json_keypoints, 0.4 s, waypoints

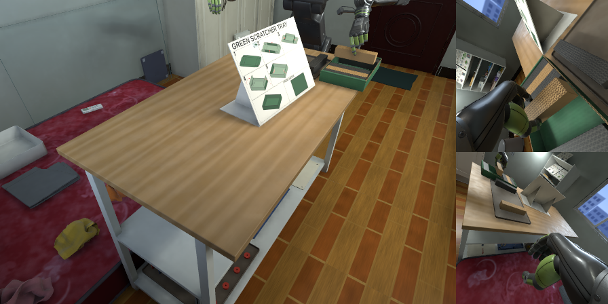R 377 -398 926, 10 13 -99, 69 70 16, 36, tips 15 21 124, 21 72 125, 4 72 125, -12 73 122, -27 74 109. L 490 424 883, 3 31 -95, -100 7 -1, 20, tips 15 -23 124, 16 -71 125, 7 -45 63, -10 -43 56, -22 -41 51. Base. Camera 1966 592 1384, -67 -39 -63, -50 87 0
{"right": {"points": [365.0, -413.3, 1044.7, 357.9, -417.4, 921.8, 396.5, -377.9, 931.0], "thumb": [14.6, 21.1, 124.1], "index": [21.1, 72.3, 125.4], "middle": [4.3, 71.9, 125.2], "ring": [-12.2, 72.7, 121.8], "little": [-27.2, 74.4, 109.3]}, "left": {"points": [486.7, 386.7, 996.5, 469.8, 425.4, 882.4, 509.9, 422.7, 882.6], "thumb": [15.2, -23.0, 124.1], "index": [15.9, -71.2, 125.4], "middle": [6.7, -45.1, 62.6], "ring": [-10.4, -42.6, 55.9], "little": [-21.9, -41.1, 50.8]}, "base": [0.0, 0.0, 0.000]}

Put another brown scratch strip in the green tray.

{"right": {"points": [364.9, -413.2, 1044.9, 357.7, -417.2, 921.9, 396.4, -377.7, 931.1], "thumb": [14.7, 20.2, 124.1], "index": [21.2, 72.5, 125.3], "middle": [4.0, 71.9, 125.0], "ring": [-12.3, 73.5, 121.8], "little": [-27.4, 74.1, 109.3]}, "left": {"points": [488.6, 388.0, 991.3, 482.4, 425.9, 876.9, 507.5, 424.5, 877.8], "thumb": [16.2, -36.6, 120.9], "index": [16.8, -58.0, 122.5], "middle": [6.7, -44.8, 62.8], "ring": [-10.6, -42.9, 55.7], "little": [-21.1, -40.3, 51.5]}, "base": [0.0, -0.1, 0.000]}
